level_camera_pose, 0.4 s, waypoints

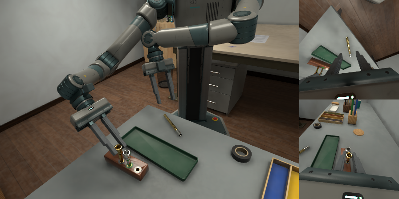R -140 424 392, 58 63 -52, -67 0 -74, 26. L 33 415 644, 17 88 -44, 93 1 36, 55. Camera 523, -5 54 84, 100 9 0
R465606348558563448433500426026 L508604411517588456593501536055

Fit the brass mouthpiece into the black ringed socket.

R465610348558563448433500426000 L508604411517588456594500535055
